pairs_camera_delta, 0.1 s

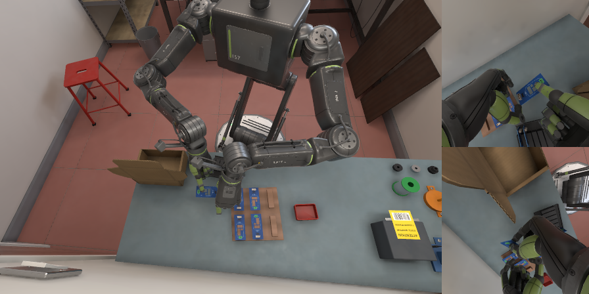R -65 138 707, 22 97 7, -11 -5 99, 0, tips 15 40 124, 17 51 125, 7 45 63, -10 43 56, -22 42 51. L -4 158 708, -12 15 98, 8 -98 16, 28, tips 16 -17 107, 16 -77 108, 6 -43 74, -10 -40 66, -21 -39 60. Base. Camera 813, -8 -46 -88

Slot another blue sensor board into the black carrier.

R: position x=+4 y=-5 z=+3 rotation rx=+1.8 ry=+3.8 rz=+2.4 thumb thumb_x=+1 thumb_y=+9 thumb_z=-3 index index_x=+1 index_y=-9 index_z=-4 middle middle_x=+0 middle_y=+0 middle_z=+0 ring ring_x=+0 ring_y=+0 ring_z=+0 little little_x=+0 little_y=+0 little_z=+0 | L: position x=+11 y=+9 z=-15 rotation rx=-1.6 ry=+2.8 rz=+6.1 grip=-1 thumb thumb_x=+0 thumb_y=+0 thumb_z=+0 index index_x=+0 index_y=+0 index_z=+0 middle middle_x=+0 middle_y=+0 middle_z=+0 ring ring_x=+0 ring_y=+0 ring_z=+0 little little_x=+0 little_y=+0 little_z=+0 | base forward=+0 left=+0 turn_left=+0.0
